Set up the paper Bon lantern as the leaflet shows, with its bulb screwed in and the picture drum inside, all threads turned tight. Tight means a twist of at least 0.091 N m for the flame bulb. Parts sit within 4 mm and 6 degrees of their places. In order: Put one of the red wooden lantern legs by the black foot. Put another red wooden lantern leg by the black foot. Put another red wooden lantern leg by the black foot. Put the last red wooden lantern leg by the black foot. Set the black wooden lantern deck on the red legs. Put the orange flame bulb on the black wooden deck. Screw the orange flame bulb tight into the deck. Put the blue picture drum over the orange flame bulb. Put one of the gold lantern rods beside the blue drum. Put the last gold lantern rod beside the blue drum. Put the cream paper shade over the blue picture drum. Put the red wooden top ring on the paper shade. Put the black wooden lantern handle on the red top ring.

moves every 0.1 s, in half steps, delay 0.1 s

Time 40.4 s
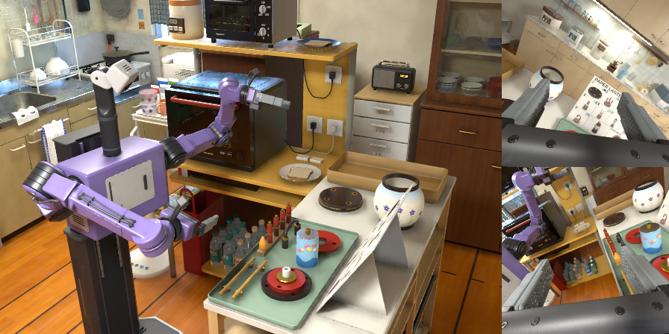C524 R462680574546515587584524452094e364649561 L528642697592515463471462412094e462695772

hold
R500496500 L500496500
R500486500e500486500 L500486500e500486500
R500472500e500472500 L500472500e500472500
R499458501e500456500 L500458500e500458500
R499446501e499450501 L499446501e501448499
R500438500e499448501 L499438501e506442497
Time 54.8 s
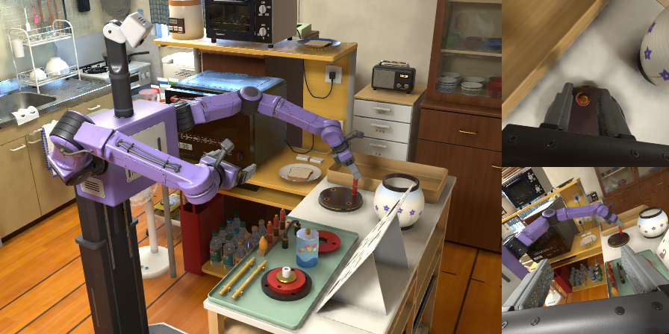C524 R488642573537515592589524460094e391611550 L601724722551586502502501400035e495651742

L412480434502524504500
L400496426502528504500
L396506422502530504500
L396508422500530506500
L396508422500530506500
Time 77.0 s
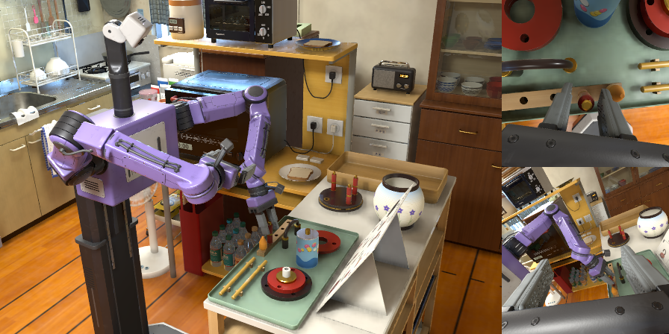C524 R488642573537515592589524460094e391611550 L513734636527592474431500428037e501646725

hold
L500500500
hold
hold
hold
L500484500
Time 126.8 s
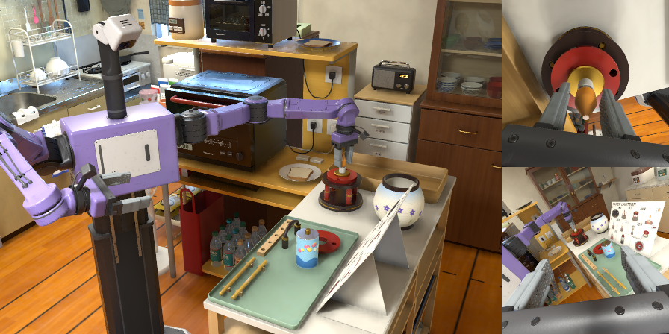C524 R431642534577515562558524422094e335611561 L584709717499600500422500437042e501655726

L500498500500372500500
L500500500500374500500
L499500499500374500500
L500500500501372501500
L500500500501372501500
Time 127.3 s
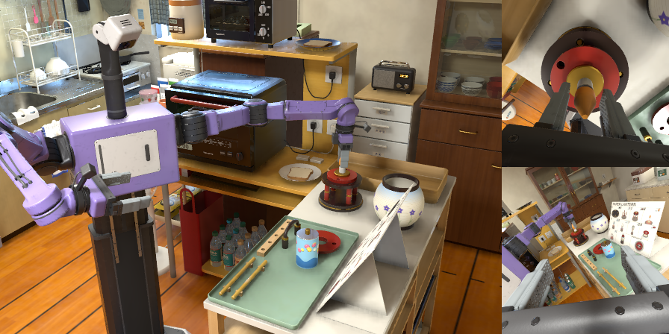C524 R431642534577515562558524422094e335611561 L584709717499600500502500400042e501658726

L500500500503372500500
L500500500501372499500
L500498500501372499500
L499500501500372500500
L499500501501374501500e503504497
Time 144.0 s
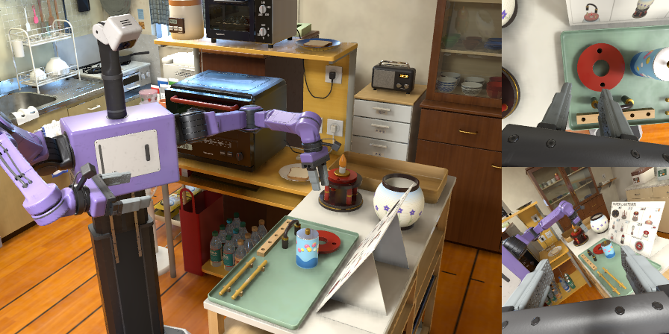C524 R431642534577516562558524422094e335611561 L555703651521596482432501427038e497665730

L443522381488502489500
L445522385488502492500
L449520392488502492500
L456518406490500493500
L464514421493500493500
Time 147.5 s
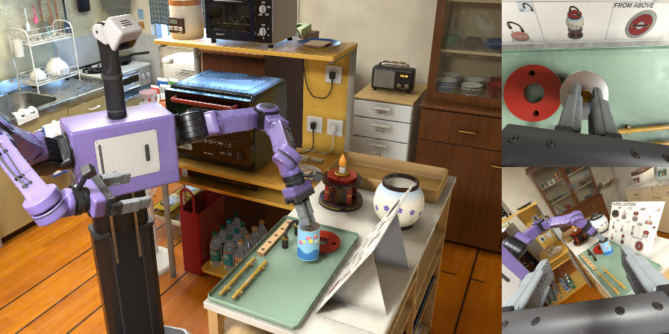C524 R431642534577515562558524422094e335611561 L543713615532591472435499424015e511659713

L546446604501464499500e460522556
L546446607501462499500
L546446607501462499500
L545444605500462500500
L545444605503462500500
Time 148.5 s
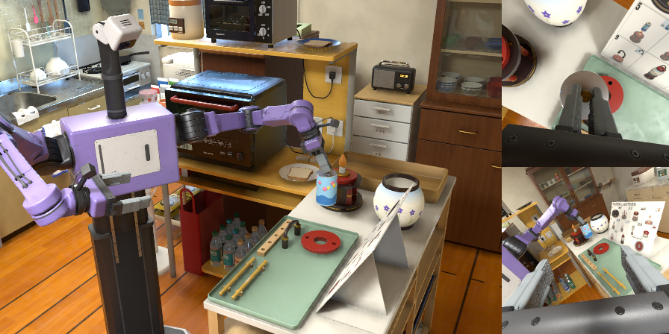C524 R431642534577515562558524422094e335611560 L563688662542591494486499401015e495666731

L544444607503462500500
L542444606503462500500
L545444605500462500500
L543444604501462499500
L544444607501462499500
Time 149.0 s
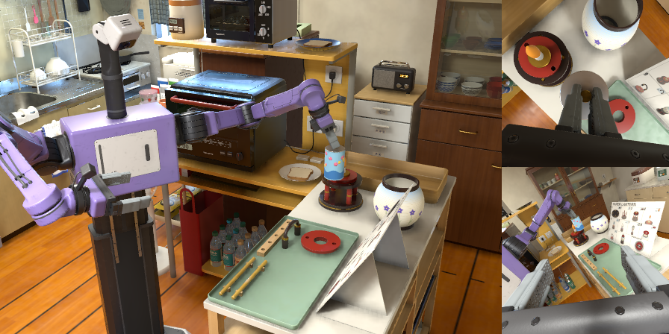C524 R431642534577515562558524422094e335611561 L572675686542591506516499401015e494662733

L542444606501462499500
L540446601501462499500
L536454592501466499500
L529478575501472499500
L523504558501478499500
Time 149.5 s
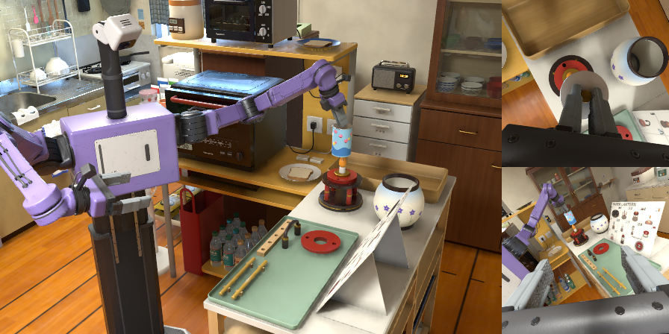C524 R431642534577515562558524422094e335611561 L581663709538591518543499410015e496656732

L514522535
L506524517
L502516504
L500506500
hold
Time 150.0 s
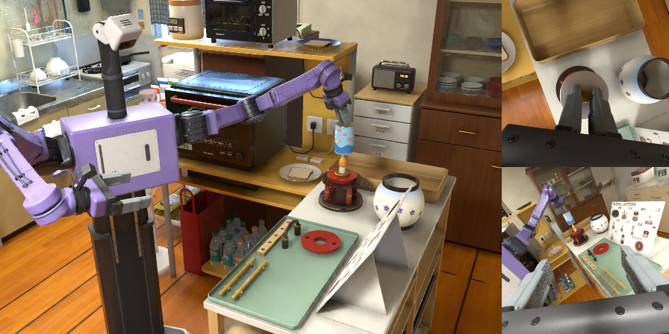C524 R431642534577516562558524422094e335611561 L585666717537590522552499415015e496657732

hold
hold
L499514501
L500532500500500503500
L499552499
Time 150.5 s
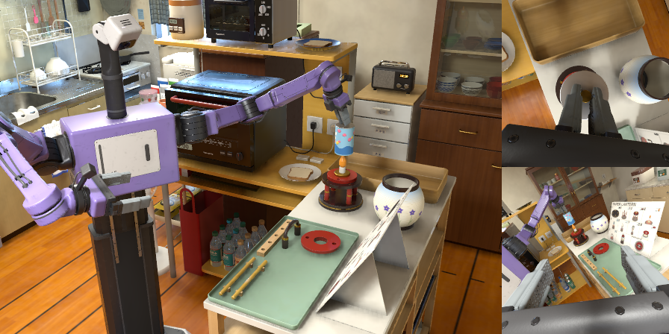C524 R431642534577515562558524422094e335611561 L585668717537590522552499414015e496657732

L499564499
L499570499
L499568501e481526512
L500556500e486516509
L499544501
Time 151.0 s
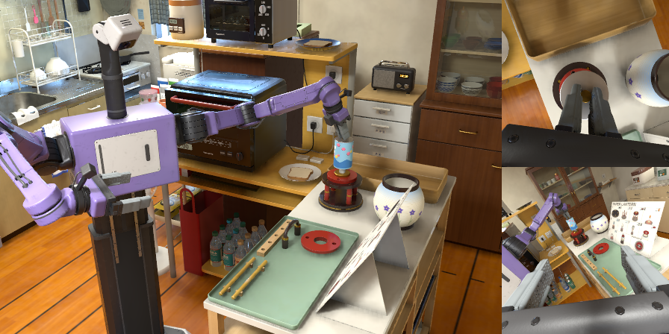C524 R431642534577516562558524422094e335611561 L585682717536591522552500414015e493663734

L499532499
L499524499
L499520499
L500516500
L500510500
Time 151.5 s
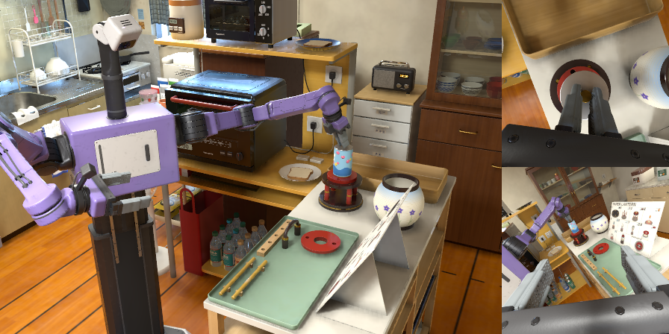C524 R431642534577515562558524422094e335611561 L585689717536591522552500415015e491665735

hold
hold
L500502500
hold
L500502500500500500519
hold
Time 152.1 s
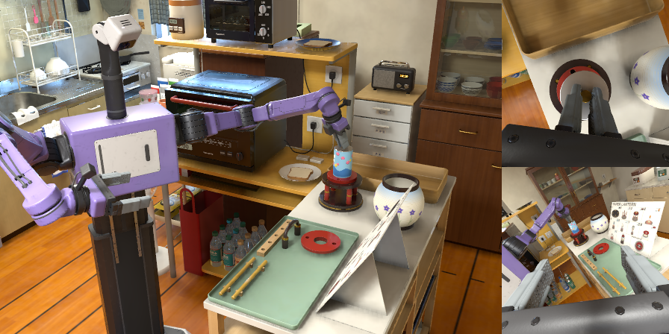C524 R431642534577515562558524422094e335611561 L584690717536591522552500415019e491666735

hold
hold
L500498500
L500484500
L497470497500500500494
L488462484503506503500
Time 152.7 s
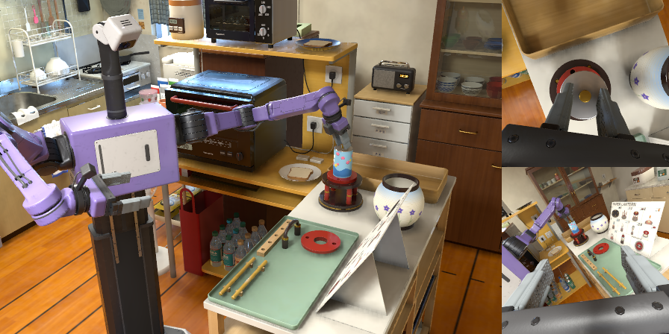C524 R431642534577515562558524422094e335611561 L585689717536591522552500415034e491666735

L476466464506516505500
L460486440509526508500
L448510423511534512500
L442528415512538514500
L440532411513538515500
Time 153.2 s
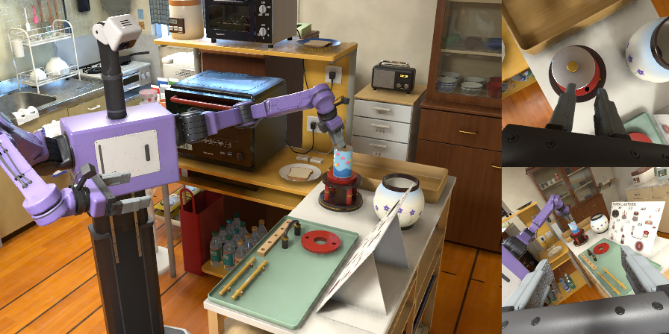C524 R431642534577515562558524422094e335611561 L577685705535591521536508407028e491663736

L440532411513538515500
L440532408513540515500
L440532411513540515500
L439534410512540516500
L440532411511540515500
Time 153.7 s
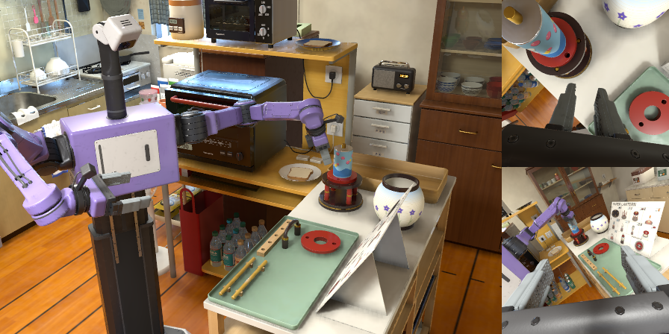C524 R431642534577515562558524422094e335611561 L565692687532592521508520402028e492661735

L440532411511540515500
L440530411512540514500
L440532411513538515500
L440532411513538515500
L440530411513538515500
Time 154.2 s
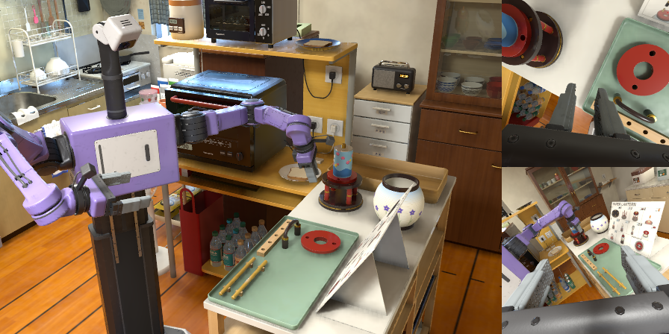C524 R431642534577516562558524422094e335611561 L551699667528594521475528407028e499659729

L440530411512540514500
L440530414512540514500
L439530412511540515500
L439530412511538515500
L440530411512538514500
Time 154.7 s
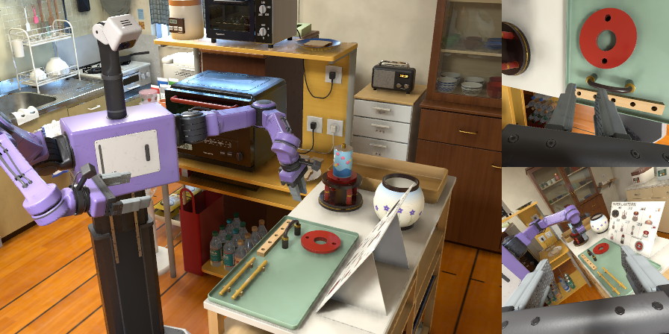C524 R431642534577516562558524422094e335611561 L536707644524594523442533425028e509656716

L442532412512540514500
L442530412512540514500
L442530412512540514500
L442530412512538514500
L442530412513538515500e516504396
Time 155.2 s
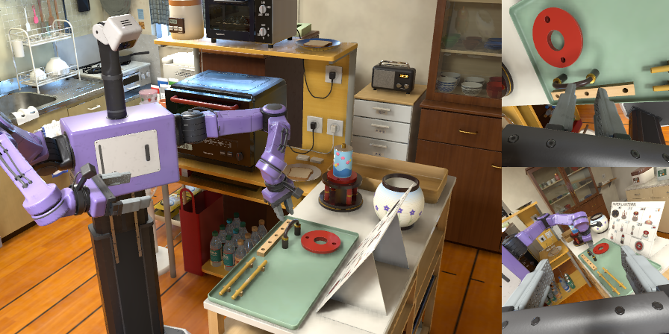C524 R431642534577516562558524422094e335611561 L523714624522594526419533451028e517654695

L442530412512538516500
L440530411511540515500
L440530411511540515500
L442530412512540514500
L443530411512540514500
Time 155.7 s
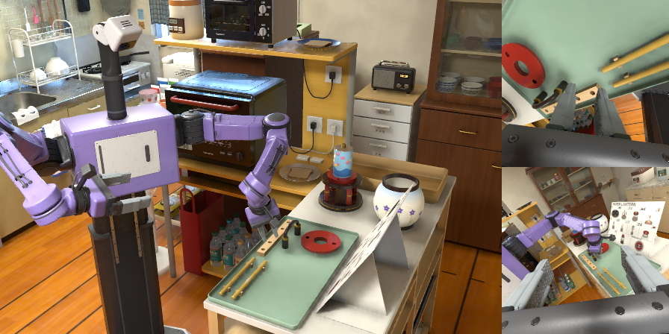C524 R431642534577516562558524422094e335611561 L511721606520593530406527478028e519655670

L443530411512540514500
L443530411511538515500e461516397
L443528411511538515500e454520402
L442530412511538515500
L442530412509540514500
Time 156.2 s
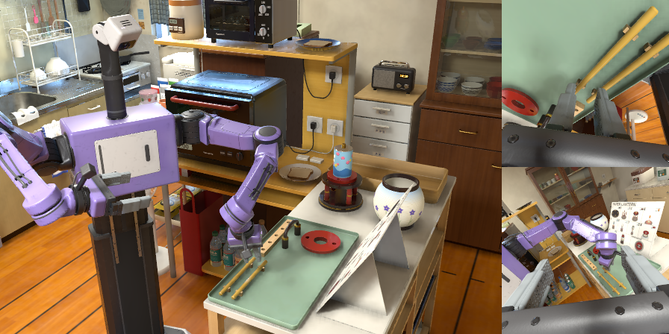C524 R431642534577516562558524422094e335611561 L496728584519592534402515514028e511657645

L446528416511538512500
L451526420509536511500
L458522433508530510500
L466518445505524510500
L477512460505518507500
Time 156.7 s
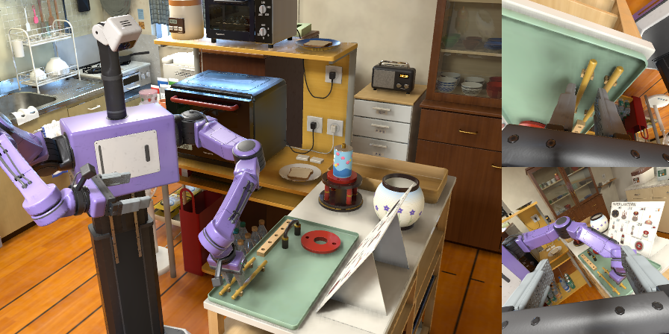C524 R431642534577515562558524422094e335611561 L485734567520591537408504539028e496661625

L484508472502512504500
L492504485
hold
L501500499500500500500
hold
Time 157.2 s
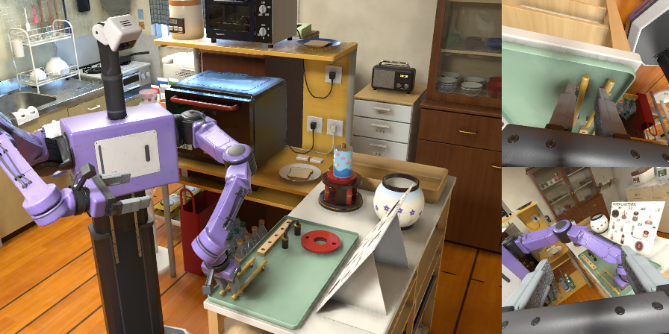C524 R431642534577515562558524422094e335611561 L482736561520591537412500547028e489662619

hold
L503512506
L506528511
L511544518500502500500
L512550522
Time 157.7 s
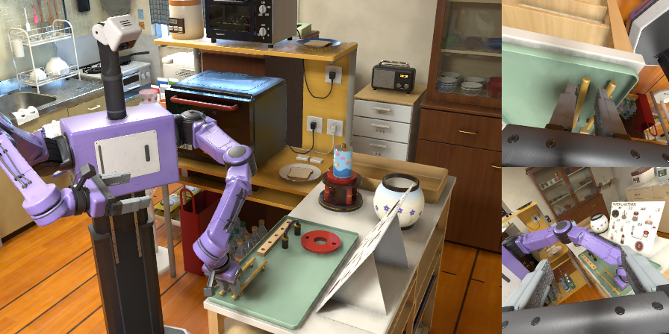C524 R431642534577515562558524422094e335611561 L482739562520591537412500547028e489663620

L509544519
L506534514
L505518507
hold
hold
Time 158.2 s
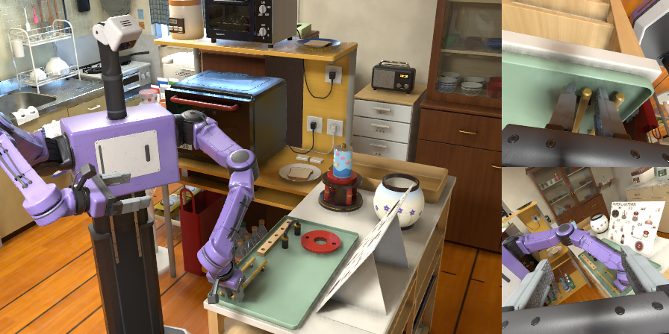C524 R431642534577515562558524422094e335611561 L484747566521591537412500548028e491668622

hold
L500500500500500500472
hold
hold
hold
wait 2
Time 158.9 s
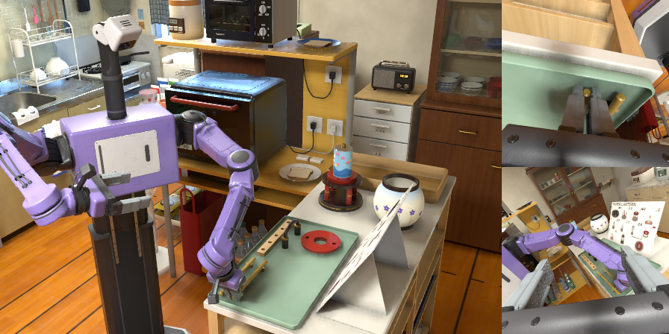C524 R431642534577515562558524422094e335611561 L484747566521591537412500548011e491668622

L500482500
L500464500
L500434500
L499414501
L499392501
L499380501501500501500e516434512
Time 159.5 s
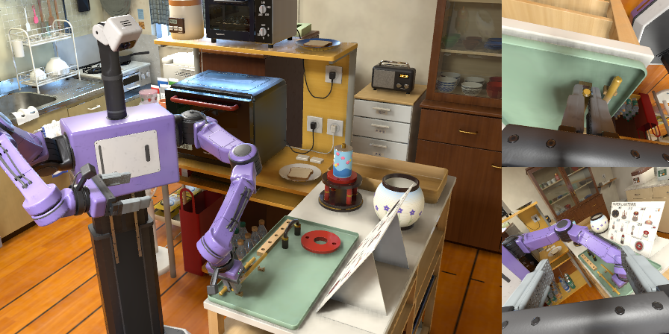C524 R431642534577515562558524422094e335611561 L484737566521591537412501548011e493662623

L500372500e510432509
L500370500
L503372503
L505372507500498500500
L511378521496496499500
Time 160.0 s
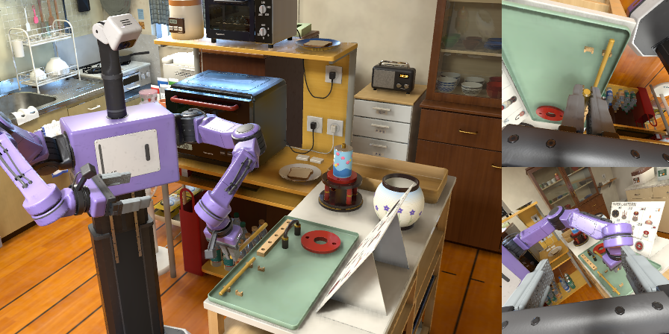C524 R431642534577515562558524422094e335611560 L484712566520591536412500548011e496646625

L519386539490494499500
L533406562484492499500
L545426581480488501500
L553452596476486500500
L558472603475486501500
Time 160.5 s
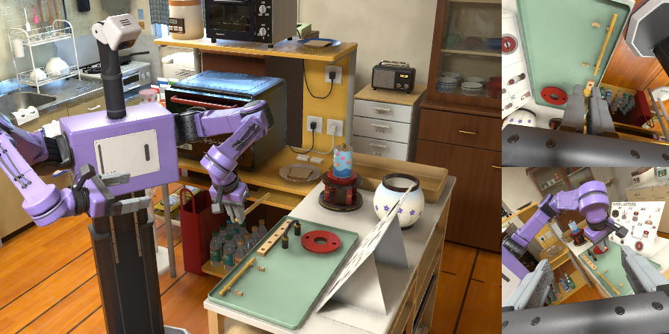C524 R431642534577515562558524422094e335611560 L490685575519594528410505544011e504632640

L558486606473486500500
L559490608473484500500e547538653
L559490608472484499500e532546656
L559490608473484500500e516552658
L559490608472484499500
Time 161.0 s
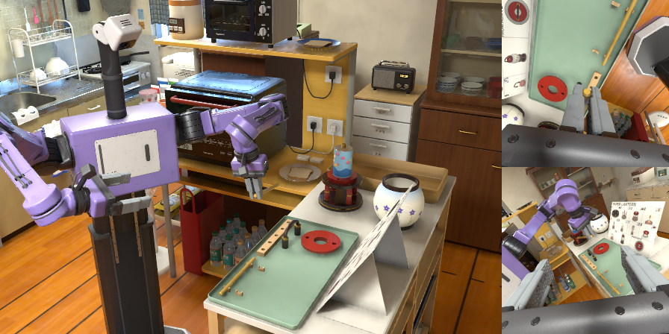C524 R431642534577515562558524422094e335611560 L503680599517598509406514531011e517638674

L561492609473484500500
L561492609472484499500
L560490606473484500500
L559490608472484499500
L562490607472484499500
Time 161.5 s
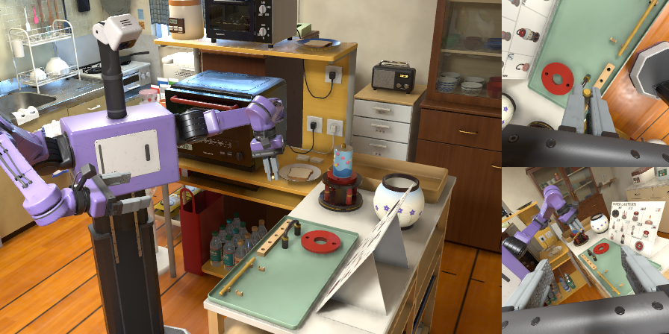C524 R431642534577515562558524422094e335611560 L516678624518598488403519516011e513653709

L562490607472486499500
L562490607473484500500
L562488607473484500500
L562488610473484500500
L563488609472484499500
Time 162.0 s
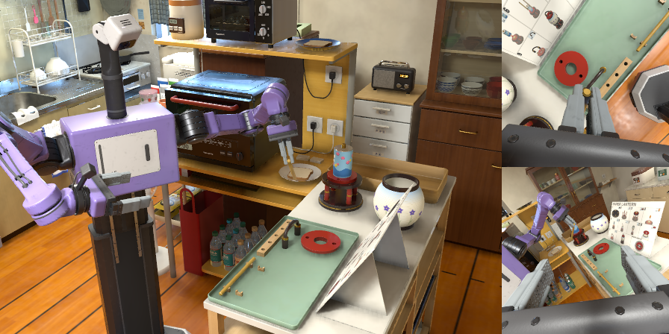C524 R431642534577515562558524422094e335611560 L530675648520592468402522500011e494671731

L562488610472484499500
L562488610472484499500
L564488612472484499500
L563488609472484499500
L563486609472484499500
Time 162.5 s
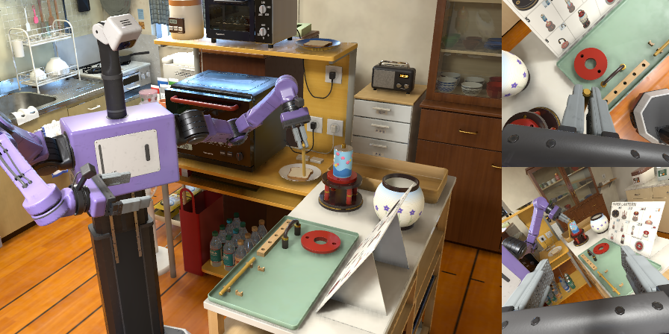C524 R431642534577515562558524422094e335611561 L544672673526583450403520483011e479683737

L563486609472484499500
L562486610472484499500
L562486610472484499500
L562486610472484499500
L563484609472484499500
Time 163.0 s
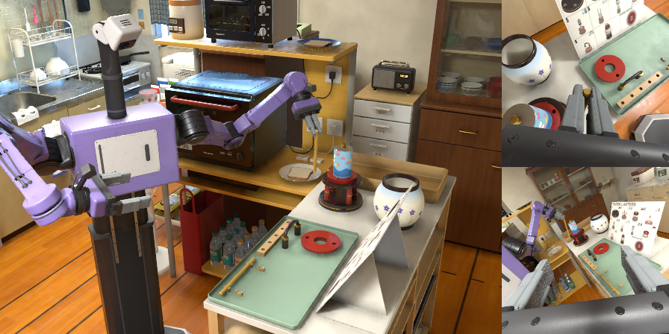C524 R431642534577515562558524422094e335611561 L558669698533569436406515468011e475685738

L563484609472484499500
L565484610472484499500
L566486606472484499500
L575490590473484500500
L582496564476486500500
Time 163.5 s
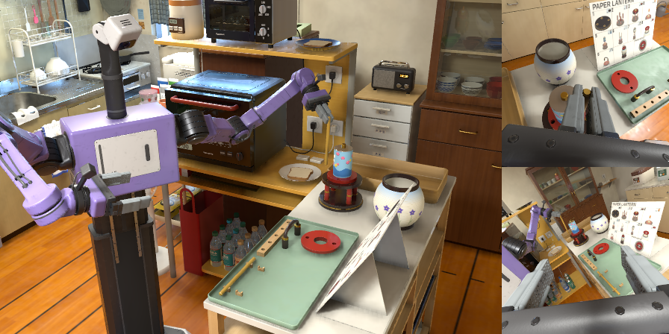C524 R431642534577515562558524422094e335611561 L572666723541552425411506455011e481679737

L580506521482488500500
L569512489
L550510472
L530506473500498500500
L515502484
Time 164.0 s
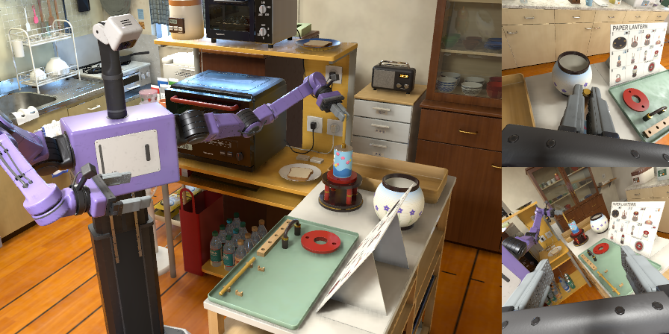C524 R431642534577516562558524422094e335611561 L588667728547542422414500449011e493671732

hold
hold
hold
hold
L499500499
L499504499
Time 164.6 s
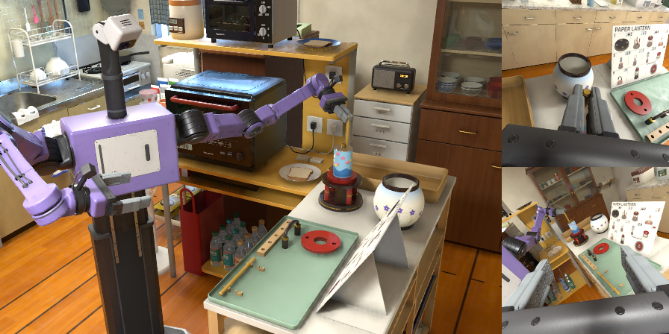C524 R431642534577516562558524422094e335611561 L590667726547542423415500448011e494671731

L500508500
L500512500
L500512500
L499512499
L499510499
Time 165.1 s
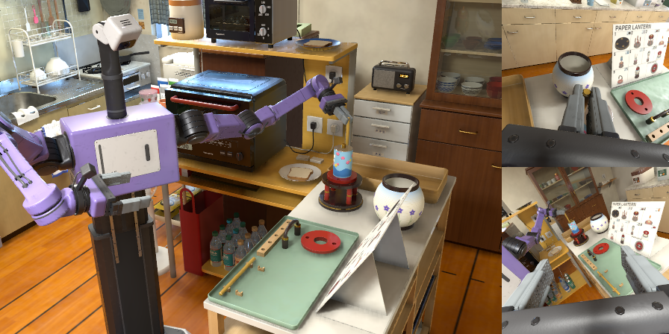C524 R431642534577515562558524422094e335611561 L590669726547542423415500448011e494672731

L499512499
L500512500
L500514500
L501514501
L500512500
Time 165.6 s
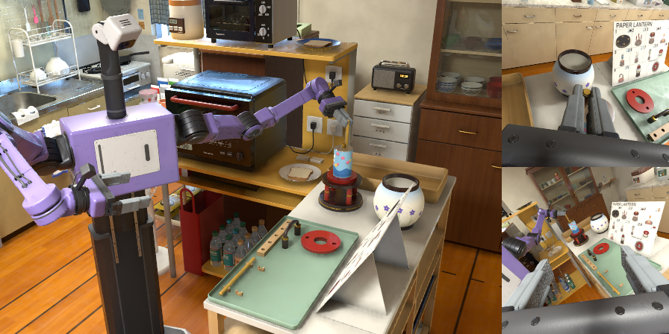C524 R431642534577515562558524422094e335611561 L590672726547542423415500448011e493673731

L500510500
hold
hold
hold
hold
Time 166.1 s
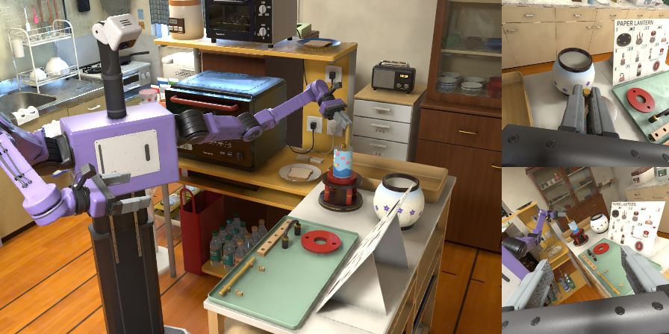C524 R431642534577515562558524422094e335611561 L590674726547542423415500448011e493674731

L500500500500500500529
hold
hold
hold
L499492499
L499476499
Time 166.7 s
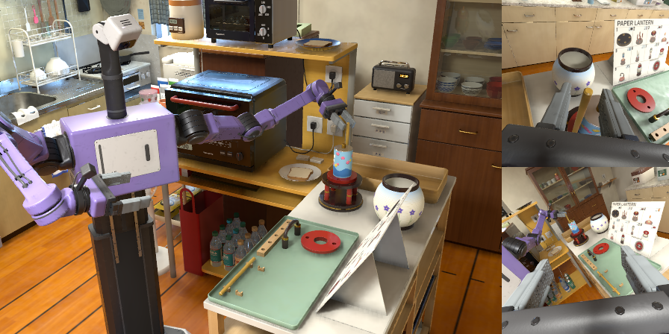C524 R431642534577515562558524422094e335611561 L590674726547542423415500448040e493674731

L499450499
L500424500
L493430478500500500488
L481462440
L470504405
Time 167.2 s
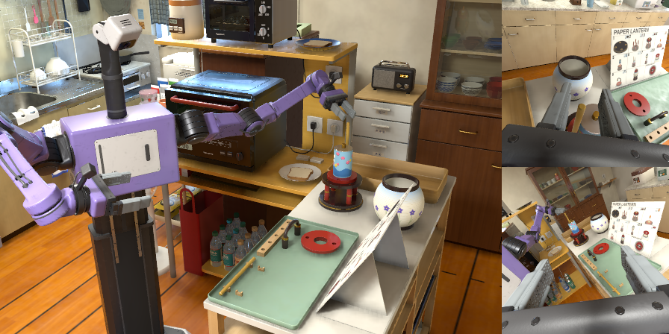C524 R431642534577515562558524422094e335611561 L590664726547542423415500448039e494669731

L463530389
L462542382
L460544380
L459544382500502500500
L456544385503504500500
